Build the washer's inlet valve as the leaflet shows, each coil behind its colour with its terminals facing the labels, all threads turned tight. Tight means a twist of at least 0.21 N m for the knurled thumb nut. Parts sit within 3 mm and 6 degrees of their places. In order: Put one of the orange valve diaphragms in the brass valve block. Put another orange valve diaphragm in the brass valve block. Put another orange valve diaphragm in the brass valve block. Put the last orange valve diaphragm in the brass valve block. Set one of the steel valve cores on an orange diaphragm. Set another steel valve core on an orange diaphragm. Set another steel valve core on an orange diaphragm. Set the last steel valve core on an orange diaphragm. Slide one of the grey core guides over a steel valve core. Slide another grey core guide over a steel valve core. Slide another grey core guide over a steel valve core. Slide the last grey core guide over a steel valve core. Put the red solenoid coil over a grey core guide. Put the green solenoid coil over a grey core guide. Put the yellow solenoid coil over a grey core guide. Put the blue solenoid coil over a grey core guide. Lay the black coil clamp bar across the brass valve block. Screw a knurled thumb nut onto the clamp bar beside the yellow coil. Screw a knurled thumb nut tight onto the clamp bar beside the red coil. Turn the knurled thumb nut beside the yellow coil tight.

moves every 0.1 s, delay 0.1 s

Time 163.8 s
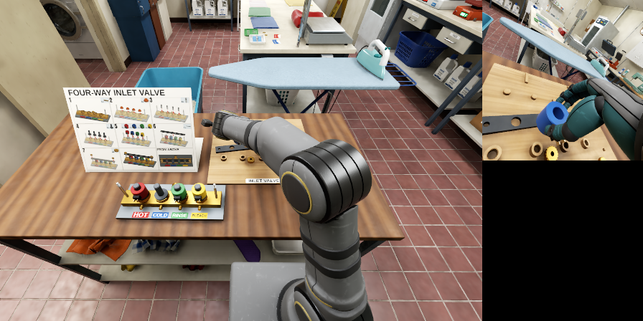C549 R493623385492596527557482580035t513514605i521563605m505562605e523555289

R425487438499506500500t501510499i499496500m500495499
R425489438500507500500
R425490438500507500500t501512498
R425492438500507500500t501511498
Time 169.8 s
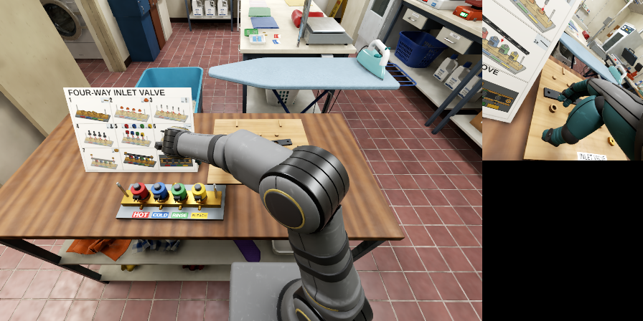C549 R469627367495599511538492592051t513507604i521571605m506571605e516555286

R567521557496476497500
R567523557497476497500
R566524556497476497500
R565524555497477496500
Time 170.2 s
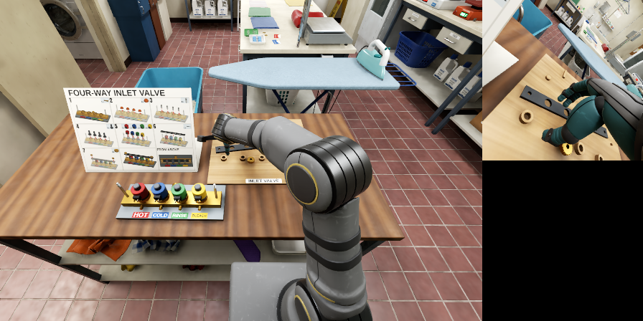C549 R489634384496600505513496599051t513507604i521571605m506571605e526556292

R561524552498478496500
R550524541498482497500
R536523529499487498500
R521517516
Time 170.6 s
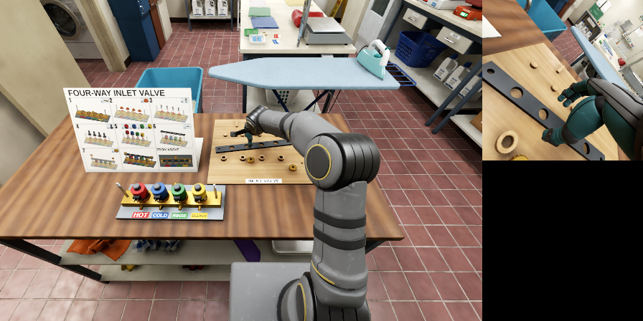C549 R507642399499600501491499600051t513507604i521571605m506571605e537563304

hold
hold
hold
R501500500
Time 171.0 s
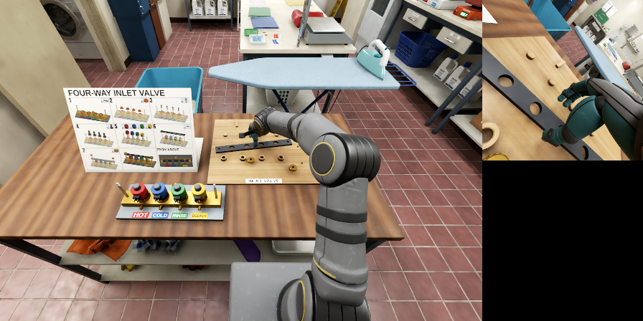C549 R510645402500600501487499599051t513507604i521571605m506571605e541567308

hold
hold
hold
R500500499
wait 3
R501505499500499500500t500504500i499497500m500497500
R502511498500498500500i499498500m500499500
R502515498t501511499i499495500m500495499
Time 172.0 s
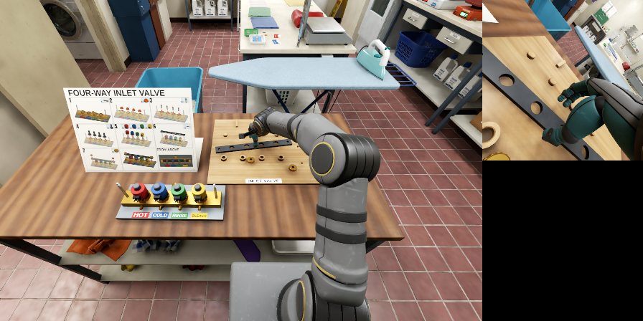C549 R510646401500600501486499599048t513509604i520570605m506570605e540567308

R502515499t500501500i500499500m500499500
R501511499t500508500i500495500m500495500
Rt500497500i500499500m500499500
Rt500498500
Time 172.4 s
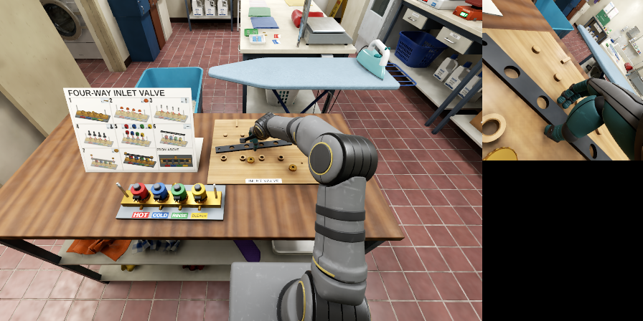C549 R511651401500600501485499599038t513515604i520566605m506566605e541568309

Rm500501500
Rt500497500
Rt500497500
Rt500501501i500497500m500498500
Rt500504500i500495500m500495500
hold
Rt500505500i500495500m500495500
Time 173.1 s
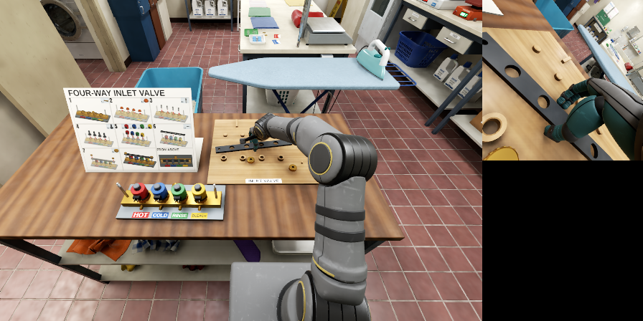C549 R511651401500600501485499599038t513514604i520564605m506565605e540568309

Ri500495500m500495500
Rt500504500i501500500m500495500
Rt500505500i500502500m500495500
Rt500501500i501500500m499500500
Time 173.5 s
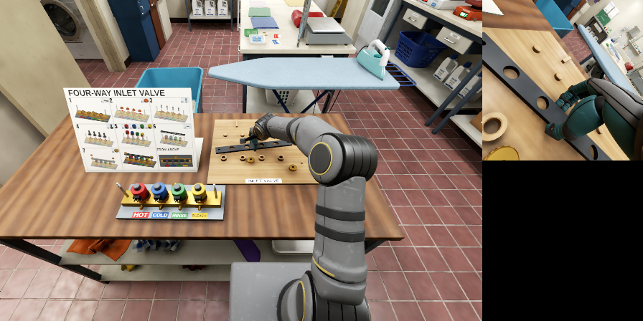C549 R511651401500600501485499599031t513516605i520560605m506559605e540568309

Rt500505499i500496499m500498499
Rt501510498i499493499m500496498
Rt501513497i499493499m500494498
hold
R500500501t501513498
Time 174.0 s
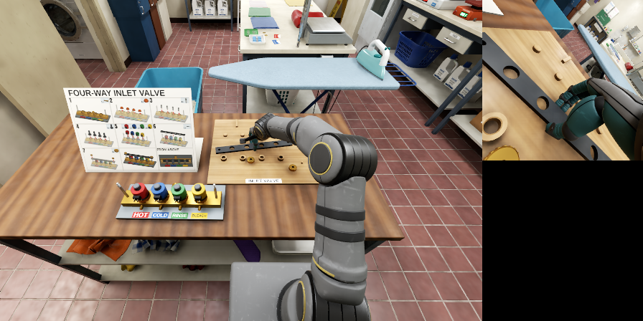C549 R511651401500600501485499599028t513518604i520558605m506558605e540568309

R500497501i499494499
R501493501
R501485501
R501478501
R500480500
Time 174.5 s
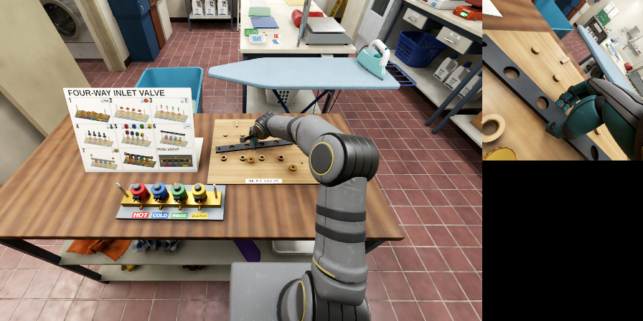C549 R511649401500600501485499599027t513518605i520558606m505558605e541568308

R500486500
hold
hold
hold
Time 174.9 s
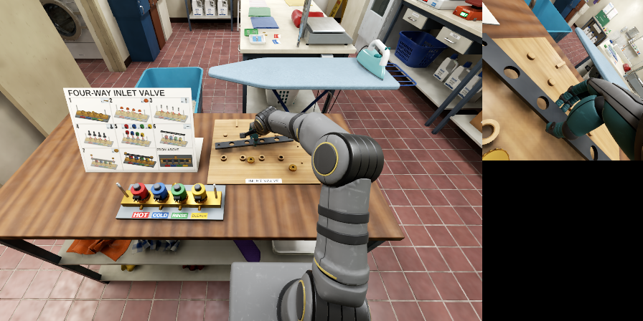C549 R511644401500600501485499599027t513518605i520558606m505558605e541567307

hold
R500487499
R499473497
R495453491500501500500
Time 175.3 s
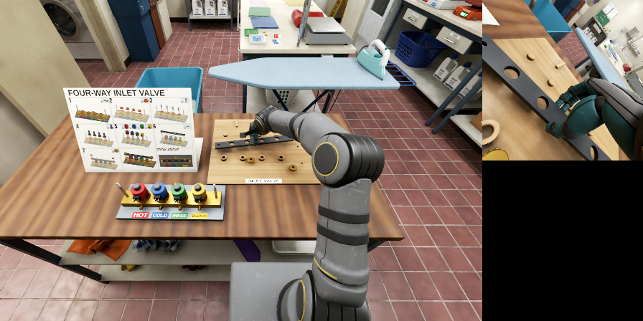C549 R511643401500600501485499599027t513518605i520558606m505558605e541566307

R491438484500502500500
R487426479500502501500t500512497m500494498
R486419476500503501500
R484417473500503501500
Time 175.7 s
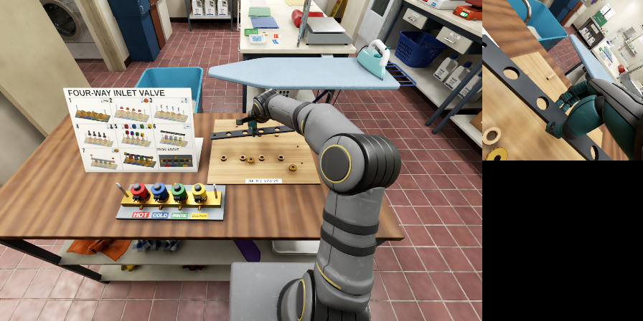C549 R508625396500600501487499599027t513518605i520558606m506558605e541561300

R481421469500503500500
R472441458500503500500
R461466445500503500500
R453489436500503500500
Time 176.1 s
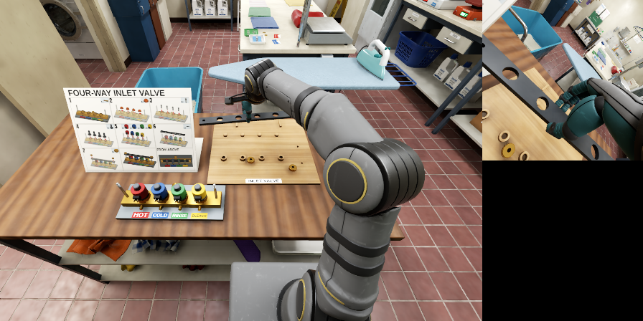C549 R501603386499600502490498599027t512518604i520558606m506558605e538554289

R447502432500503500500
R445510432500503500500
R442513434499503500500
R440516438499503501500
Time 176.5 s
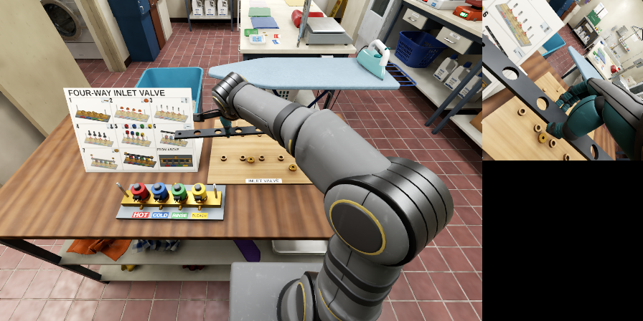C549 R485603366499600502493498600027t512518604i520558606m506558605e533549275

R437518441499503501500
R434521447500503501500
R431524451500503500500e484509528
R429526459500503500500
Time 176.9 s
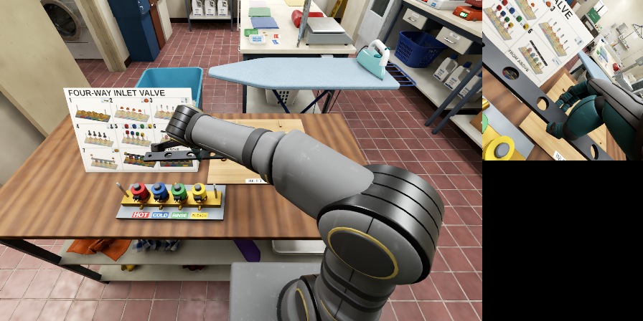C549 R465609349499600502496498600027t512518604i520558606m506558605e530548272

R431527466500503501500
R444527476
R460526485500502501500
R478519492
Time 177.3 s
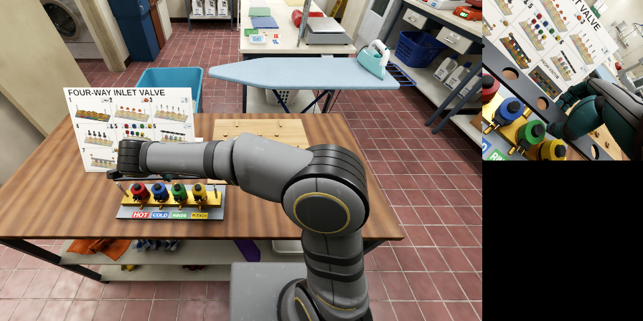C549 R445617338499600502499498600027t512518604i520558606m506558605e522553284

R490511497
hold
hold
hold
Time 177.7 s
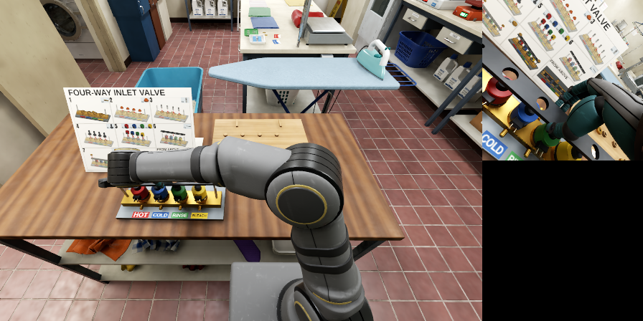C549 R441621337499600502500498600027t512518604i520558606m506558605e518556288

hold
hold
hold
R502498501
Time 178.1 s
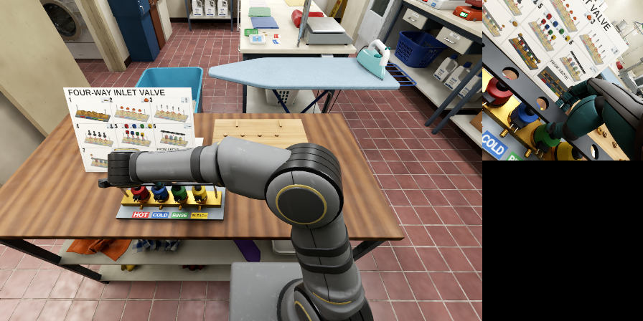C549 R441621337499600502500498600027t512518604i520558606m506558605e518556288

hold
hold
hold
R500502501501501500500
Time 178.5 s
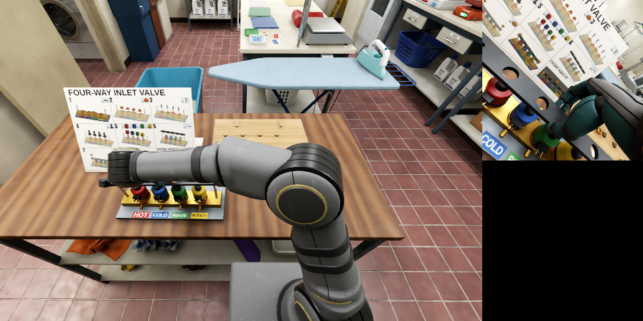C549 R441621337499600502500498600027t512518604i520558606m506558605e518556288

R500505501501503500500
R499505501
R500503501
hold
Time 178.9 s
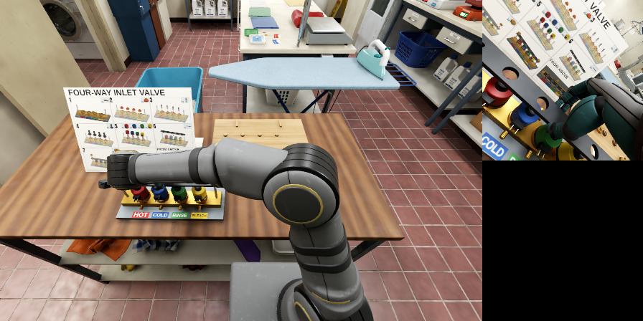C549 R441623337499600502502498600027t512518604i520558606m506558605e517556288

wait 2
R501500500
R501502500
R501502500500500501500
R501503500
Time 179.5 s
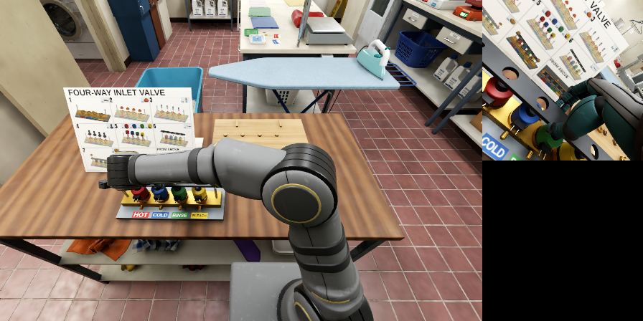C549 R441623337499600502503498600027t512518604i520558606m506558605e516557288

R501504500
R501505500
R501504500
hold
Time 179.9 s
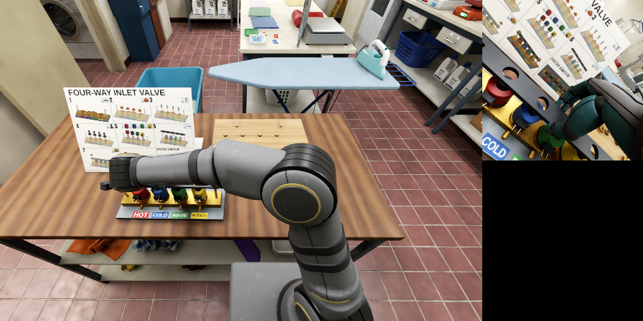C549 R441625337498600503503498600027t512518604i520558606m506558605e516557289

hold
Rt502512497i500494498m499494498
hold
hold
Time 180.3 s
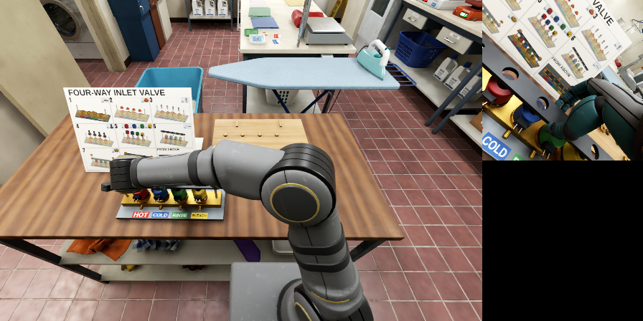C549 R441625337498600503503498600027t512518604i520558605m506558605e516557289

R502503500
R502507500
R502513500
R501515501
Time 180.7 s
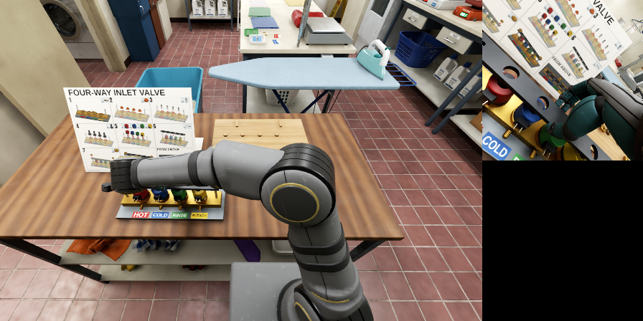C549 R441626337498600503503497600027t513518604i520558605m505558605e516557289

R501512501
hold
hold
R501500500
